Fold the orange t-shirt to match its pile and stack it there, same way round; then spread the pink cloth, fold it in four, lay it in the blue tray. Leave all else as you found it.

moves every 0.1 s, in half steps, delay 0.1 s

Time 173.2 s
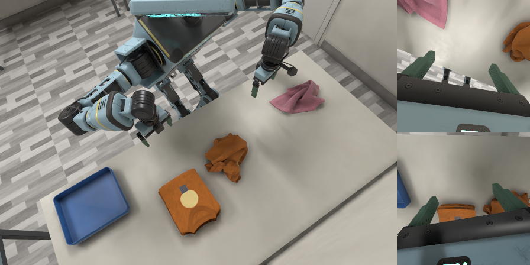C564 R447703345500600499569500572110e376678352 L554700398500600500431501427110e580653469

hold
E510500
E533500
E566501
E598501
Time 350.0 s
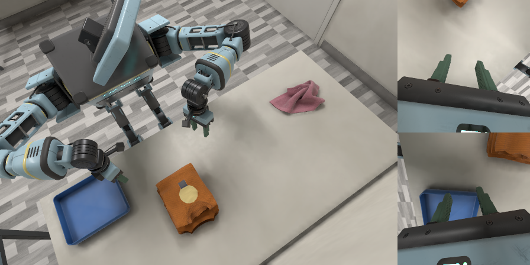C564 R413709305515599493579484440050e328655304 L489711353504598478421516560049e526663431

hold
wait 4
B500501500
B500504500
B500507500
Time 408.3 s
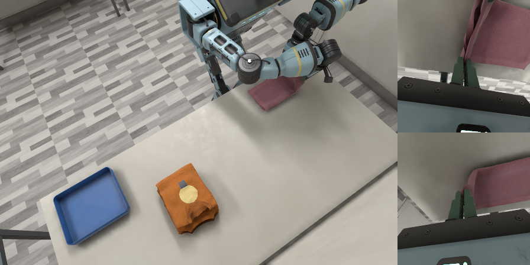C564 R608729425491598516416501446005e537685408 L595729450497599489416491446004e661669499

R469472477502500497500 L470474480
R468472479502500497500e463482476 L468476479504500498500e465474465
R467478478504500498500e460474476 L465478480505500496500
R464484474504500498500e462482478 L464484479503500495500
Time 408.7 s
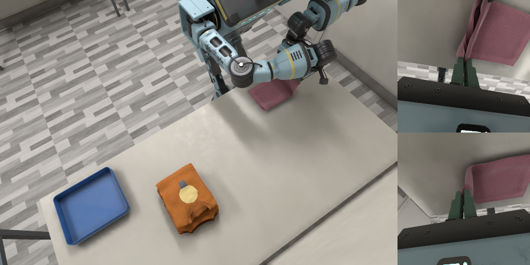C564 R601723420493598518416504446005e530683403 L588723445499600491416495446004e654664491

R463490473504500498500 L462492478502500497500
R463496473504500498500 L460498476502502497500
R460500474504500498500 L460500476503502495500
R460500474504500498500 L460502476
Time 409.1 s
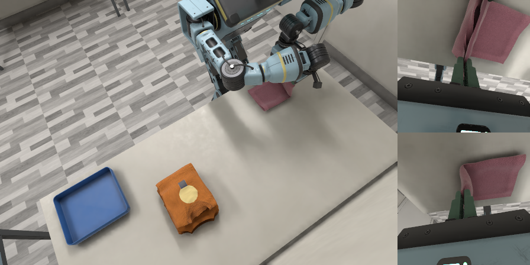C564 R593721415494598521416507446005e521681398 L580721440503600493416498446004e645662483

R463502473503500499500 L460504476502500497500
R464508474503500499500 L463508476502500497500
R464514474504500498500 L465516477502500497500
R466520475505500496500 L464524479504500498500
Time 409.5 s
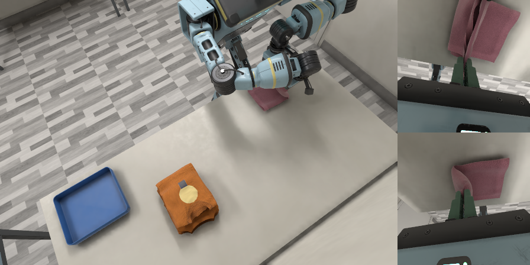C564 R585722410495597523416508446005e512683395 L572721435505600495416502446004e635662476

R467522478 L464526479502500497500e459506475
R467524478502500497500 L465526480502500497500
R468526476504500498500 L467528481
R471530479504500498500 L470532480502500497500
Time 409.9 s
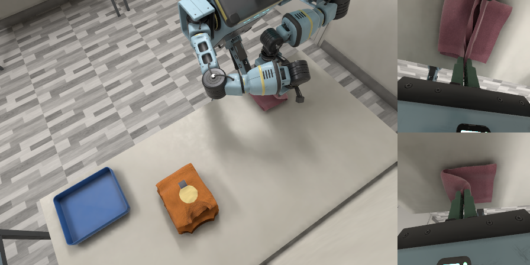C564 R577726405496596526416511446005e503686392 L564726430508600496416505446004e626664470

R474532481504500498500 L473534482
R476532482 L474534485
R486520488501500498500 L484522492
hold
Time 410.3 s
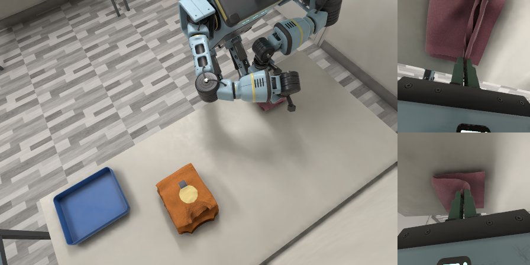C564 R571733401497596529417513446005e496690392 L558733426509600497416506446004e618668466

R501500498
L502500501503500499500
hold
L499502502
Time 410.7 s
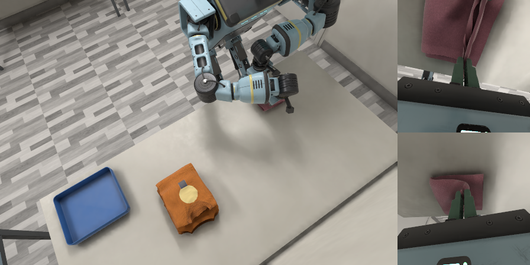C564 R570734400497596529417513446005e496691392 L557734425510600497416507446004e617669465

R503496499 L502500504
R513484506 L512486508
R523470513498500499500 L522470514499500502500
R528462516496500499500 L528464519
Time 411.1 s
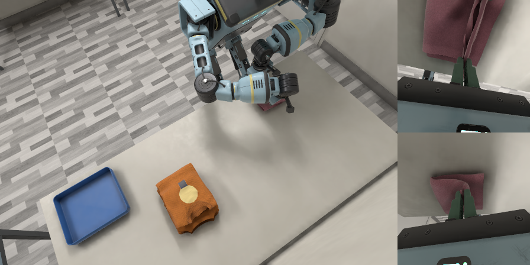C564 R571733401497596529417513446005e497690392 L558733426510600498416507446004e618668466

R530462517 L530464520
R530464517497502501500 L528466519501500503500e532474521
R531468518494502501500 L527468520e533478522
R533468519494500501500 L529470521e533484522
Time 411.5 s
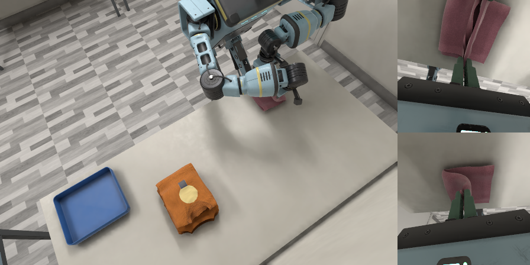C564 R577725405496596527416512447005e503686392 L564725430508600496416505446004e626663470

R533470519494500501500 L532472521499500502500
R533470519494500501500 L532472521
R533472522494500501500e534464513 L532472521501500503500
R533484522e530460513 L533486522501500503500
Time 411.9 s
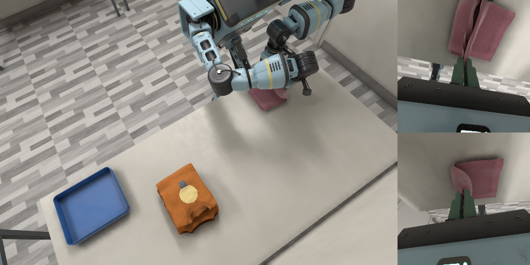C564 R584719409495597523416508446005e511682395 L571719434507600495416503446004e634660475

R536498521497500501500e532478514 L535500523
R538512522497500501500e538494515 L535512523499500502500
R538518522496500499500e533504515 L535518523
R533524522e532508514 L533524522
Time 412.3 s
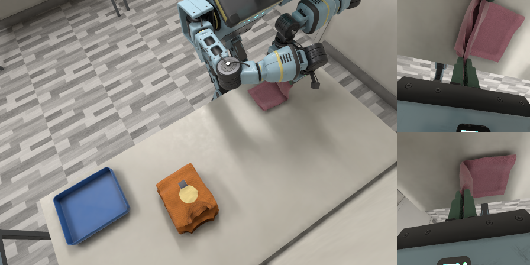C564 R591718414494598521416506446005e519676398 L578718439505600494416501446004e642660481

R532528521 L531528523502500501500
R531530518498502499500 L530530520
R528532516 L527532518
R515520510 L514522512
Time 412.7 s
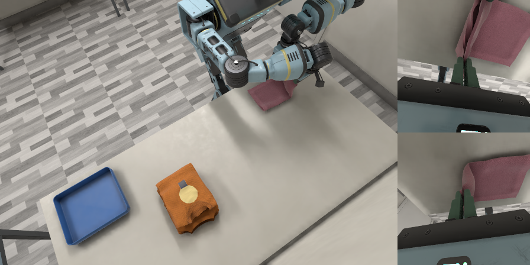C564 R599724419494598519416505446005e526679401 L586724444504600494416500446004e649664486

hold
hold
R499500497500500500500
R501500498
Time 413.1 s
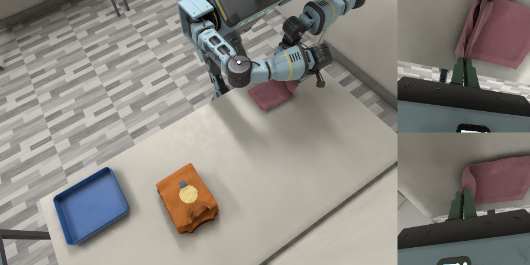C564 R600726420494598519416505446005e527680402 L587726445504600494416500446004e651665488

hold
hold
R488498492504500493500 L488498492501500498500
R478498483509500487500 L477498485503500495500
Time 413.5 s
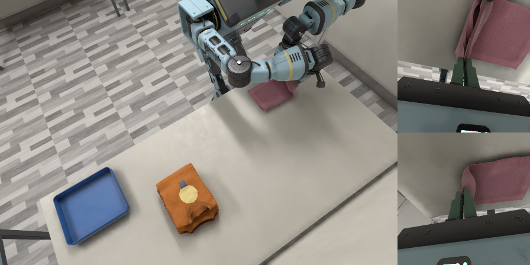C564 R600726420494598519416505446005e527680402 L587726445504600494416500446004e651665488

R471498479512500486500 L469498482504502493500
R472498481512500486500 L469500482505502492500
R473502482512500486500 L473504482504500493500e459492468
R473506482512500486500 L473508482504500493500e459492471
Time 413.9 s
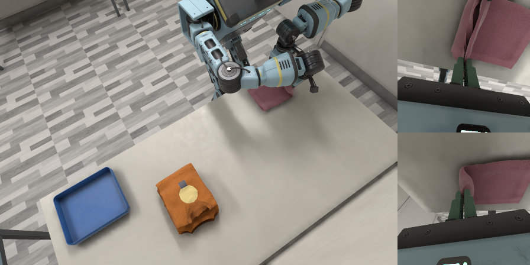C564 R595726416503596526417517447005e517683397 L582726441509600497416506447004e644664481

R473510482509500487500 L472512484504500493500
R473512482508500488500 L474514485506500494500
R474512481510500488500 L475512484504500493500
R476514482510500488500 L474514485504500493500
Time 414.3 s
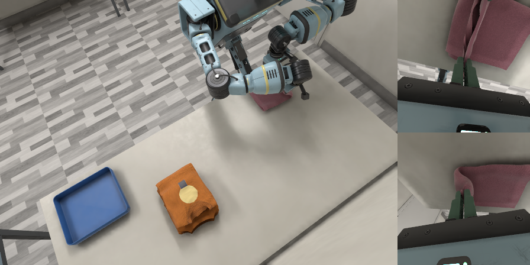C564 R589728412512594533419528448005e506688393 L576728437513599500416511447004e635664475

R475514484508500488500 L474516485503500495500
R475514484508500488500 L474518485503500495500
R476516482509500489500 L474518485503500495500
R476518482509500489500 L475520486503500495500
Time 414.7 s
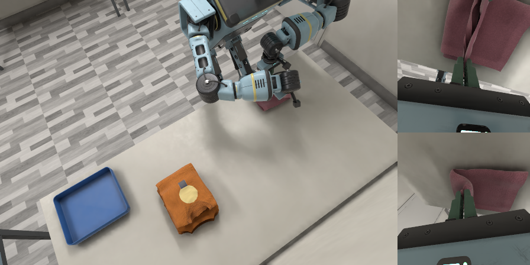C564 R583731409519590539422538450005e496693392 L570732434517598502417516447004e627666470

R478518483508500488500 L475520486503500495500
R478516486508500488500 L477518487505500496500
R487510491 L486512493
L495504497501500498500
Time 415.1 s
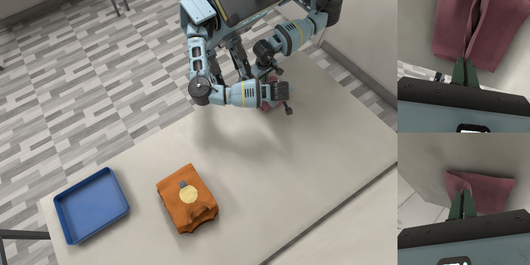C564 R578735406525586545426547452005e488697392 L565736431521598505417520447004e619669466

hold
hold
hold
Re500498500 Le504520498
